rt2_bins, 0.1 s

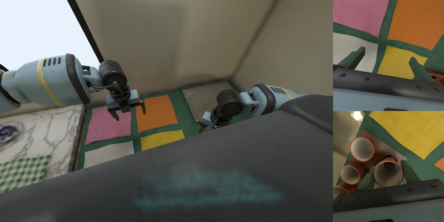R 254 -262 117, -14 15 -98, 73 68 0, 59. L 429 52 189, 0 0 -100, 0 -100 0, 110. Base. Camera 114 -21 609, 56 -17 -81, -29 -96 0

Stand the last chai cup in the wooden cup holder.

0 128 128 128 128 128 128 124 128 128 128 128 128 128 0 128 128 128
